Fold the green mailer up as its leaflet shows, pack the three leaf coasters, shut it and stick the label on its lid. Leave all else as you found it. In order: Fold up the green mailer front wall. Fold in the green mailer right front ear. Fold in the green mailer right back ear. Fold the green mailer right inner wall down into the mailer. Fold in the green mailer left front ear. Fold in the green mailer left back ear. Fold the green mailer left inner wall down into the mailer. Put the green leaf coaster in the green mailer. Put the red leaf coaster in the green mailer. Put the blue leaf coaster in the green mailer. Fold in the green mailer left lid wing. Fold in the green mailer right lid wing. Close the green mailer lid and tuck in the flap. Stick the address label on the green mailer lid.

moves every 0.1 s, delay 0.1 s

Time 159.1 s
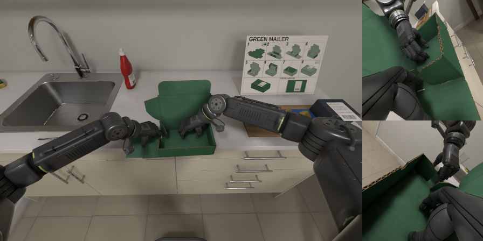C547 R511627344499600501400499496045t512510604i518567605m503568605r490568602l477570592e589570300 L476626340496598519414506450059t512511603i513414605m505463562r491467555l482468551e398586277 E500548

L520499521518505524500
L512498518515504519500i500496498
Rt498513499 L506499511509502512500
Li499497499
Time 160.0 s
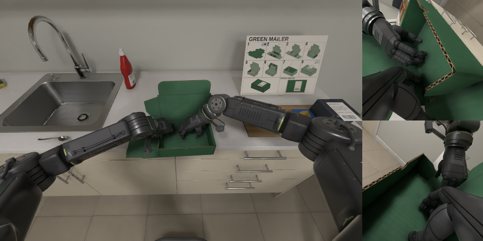C547 R511627344499600501400499496044t513511604i518567605m503568605r490568602l477570592e589570300 L480625347474589538411493454062t512511603i513409603m505463562r491467555l482468551e407587284 E500548

Rm500497501 L494501496495499493500i499501500
L483503484484496478500
Rt498513499 L471502477476494468500i499501500
L463499479476493466500i500502500
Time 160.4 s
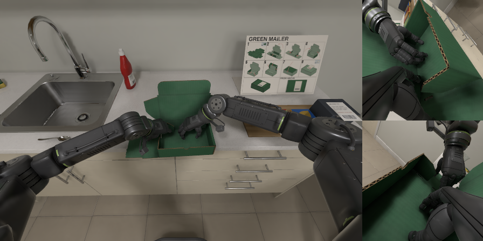C547 R511627344499600501400499496044t513511604i517567605m503569605r490568602l477570592e588570300 L476626342490596524412503452061t512511603i512411603m505463562r491467555l482468551e399586278 E500548

L456494484482493472500i500502501
Ri500501500 L448490484490494479500i500500501
L441489479496494484500i500499500
Rm500496500 L438491470501493485500
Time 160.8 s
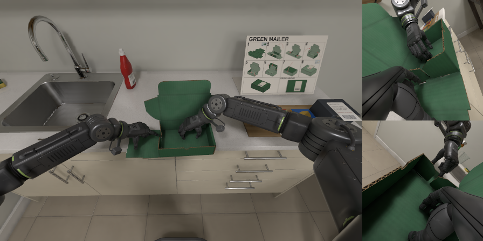C547 R512627344499600501400499496044t513511604i517567605m503568605r490568602l477570592e589570299 L464624335515598510419518445061t512511603i512411604m505463562r491467555l482468551e389581268 E500548

L447495469504492487500
L464499474505493491500
L481502481505495494500
Rt498514499i500502501 L490504485505496496500
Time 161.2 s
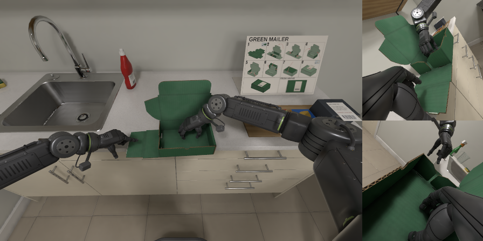C547 R512627345500600501400500496044t512511604i517567605m503568605r490568602l477570592e589570300 L448622326527595516427531440059t512511603i512414605m505463562r491467555l482468551e377569250 E500548

L493505487505496496500
Ri501502501 L494504487505496496500
L494504487505496496500
Ri501501500 L494505487504496496500
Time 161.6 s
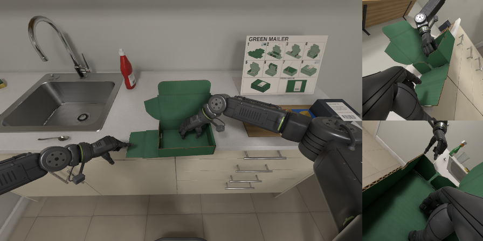C547 R512627344499600501400499496042t512512605i517568606m503565605r490568602l477570592e589570300 L445623320531592525432540439059t512511603i512414605m505463562r491467555l482468551e374562243 E500548

Rm501500501 L494505487504496496500
L495507487505496496500
Rt498512499m501501501 L495510485507496494500
Rt498512499m500502501 L493513483509495493500
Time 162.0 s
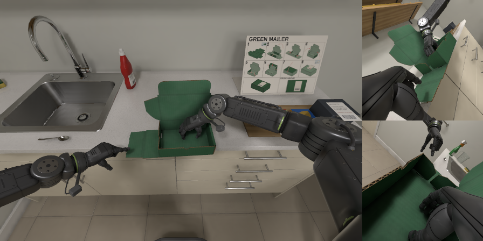C547 R512627344499600501400499496042t513512605i518568605m504565605r490568602l477570592e589570300 L444624315535588532437547438059t512511603i512414605m505463562r491467555l482468551e374564235 E500548

Rm500503500 L490514482510493492500
L490515481510493492500
Rt498511499m500504501 L492515482510493491500e535549441
L495512487e529535458
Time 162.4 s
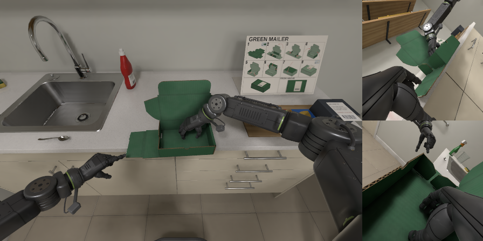C547 R512627345500600501400500496043t513512605i518568605m504566605r490568602l477570592e589570300 L441628310540581543445559440059t512511603i512414605m505463562r491467555l482468551e379577220 E500548

Rt499511499 L498507494504497497500e517518478
Le506506493
Rt499510499m500503501
Ri500499500m500504500 L500501502
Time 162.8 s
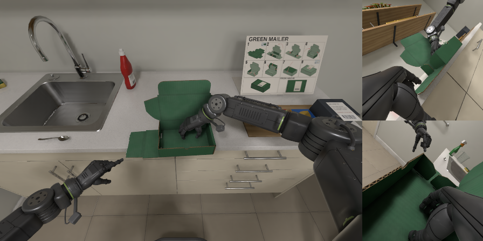C547 R512627345499600501400500496043t513512605i518568605m504566605r490568602l477570592e589570300 L441630307541577549450564442059t512511603i512414605m505463562r491467555l482468551e387586209 E500548

hold
L500505502
Rt500510499 L500513502
L500523504e515521498
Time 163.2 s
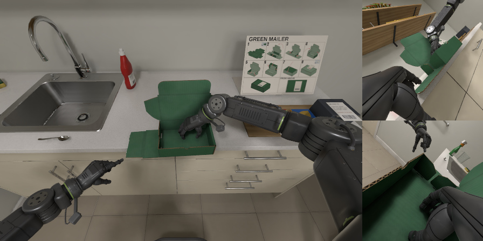C547 R512627345500600501400500496044t512512604i517568605m504569605r490568602l477570592e589570300 L441631307541577549450564442059t512511603i512414605m505463562r491467555l482468551e387586209 E500548

Rt500509499 L501532506e519528501
Rm499501501 L506532513e517528510
Rt500509500 L513523525e509522524
L515505531499503501500e495508536
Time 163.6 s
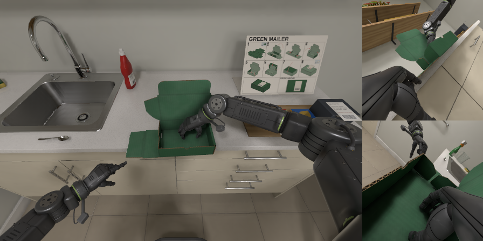C547 R512627345499600501400499496044t512511604i517568605m503569605r490568602l477570592e589570300 L442640309542577549450564442059t512511603i512414605m505463562r491467555l482468551e392594209 E500548

L511485528498508502500e478486542
Ri501500500 L505468522496515504500
L502457518493521507500
Rt501509500m500501501 L504453520492525509500i500495498
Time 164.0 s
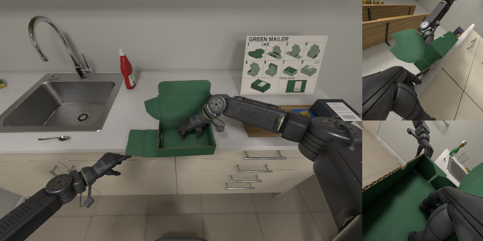C547 R512627344499600501400499496044t512511604i517567605m503568605r490568602l477570592e589570300 L445635318545579542442561446059t512511603i513415605m505463562r491467555l482468551e387593222 E500548

L509452524493527510500i500494498
Rt501510500 L514455529494527509500
Ri501500501 L520461531496527508500i500494498
L526469531497526506500i500495498
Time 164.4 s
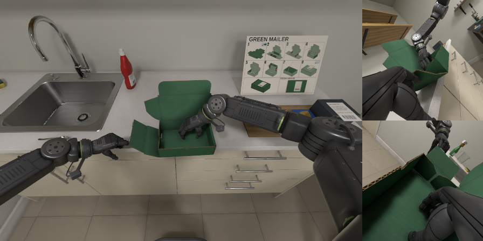C547 R512627344500600501400500496044t513511604i518567605m504568605r490568602l477570592e589570300 L449620325546586522422551463060t512511603i513412604m505463562r491467555l482468551e379579242 E500548

L532478530498523505500
Rm499501501 L536486527499519504500
Ri500501500 L537493523499514505500
L532497517500509504500
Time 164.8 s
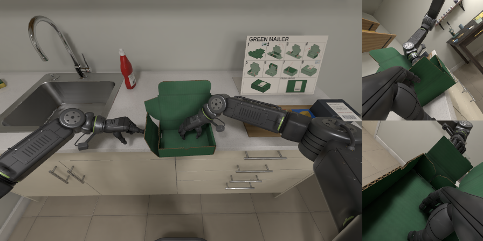C547 R512627344499600501400499496044t513511605i518567606m504568605r490568602l477570592e589570299 L461612334544590507411544486061t512511603i513410603m505463562r491467555l482468551e390586265 E500548

L520499510500505503500
Rm499501501 Li500498499
hold
Li500499499
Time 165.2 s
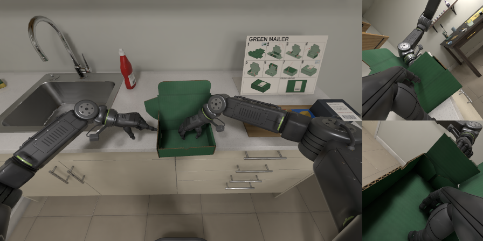C547 R512627344499600501400500496044t513511605i518567605m503568605r490568602l477570592e589570300 L466612337542591505410542490061t512511603i513410604m505463562r491467555l482468551e394587270 E500548

Ri500501500
hold
hold
Li500499499
Lm500500503r500500501
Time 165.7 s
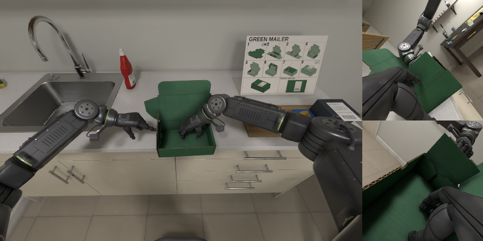C547 R512627344500600501400500496044t513511605i518567605m503568605r490568602l477570592e589570300 L466612337542591505410542490060t512511603i513412604m505463562r491467555l482468551e394587270 E500548

Li502498499m500499515r500501509l500501503
Lm499483534r499493530l501500519
Li502496499m498458538r498465545l498482537
Li502496499m499450526r498450536l493453534
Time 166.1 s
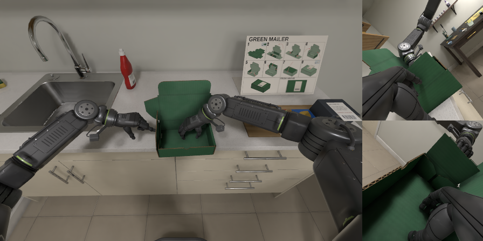C547 R512627344500600501400500496044t513511605i518567605m503568605r490568602l477570592e589570300 L466612337542591505410542490060t512511603i514415605m505462580r491468568l483470557e394587270 E500548

Ri500502500m499500501 Li502496499m500463509r499453516l493450517
Li503497499r500477502l496463498
Rt501509499 Li503497499r500488498l500486495
Li503497499l501493496
